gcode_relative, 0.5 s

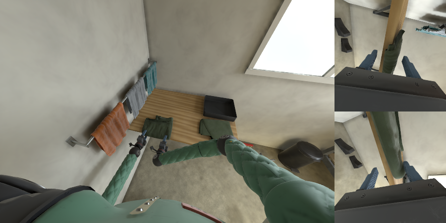R 650 108 784, 97 -11 -21, 21 -2 98, 71. L 677 304 786, 97 -11 -21, 20 -2 98, 70. Base. Head 9 46. Camera 141 15 1693, 69 10 -72, 15 -99 0

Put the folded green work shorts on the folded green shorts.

T1 G91 G1 X1.6 Y0.3 Z29.3 A-0.1 B-0.1 C-0.1 S51.5
T2 G91 G1 X2.2 Y-0.5 Z29.6 A0.0 B0.0 C0.0 S52.6
